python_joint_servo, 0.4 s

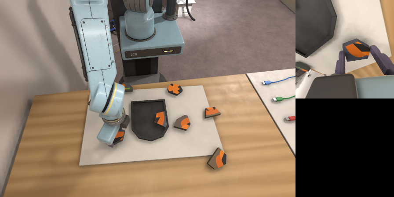R joints 23 47 14 97 -29 44 -74, 591 -129 54, 1 -1 -100, 89 -45 1, 57. Torso joints 477. Base. Camera 812 -50 575, -53 6 -84, 12 99 -1
arm.servo_j([0.401, 0.818, 0.249, 1.694, -0.505, 0.765, -1.286])
arm.gripper.move(0.057)
torso.move(0.477)
base.move(0.000, 0.000, 0.000)

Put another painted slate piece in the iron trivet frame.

arm.servo_j([0.141, 0.692, 0.092, 1.894, -0.293, 0.650, -0.631])
arm.gripper.move(0.047)
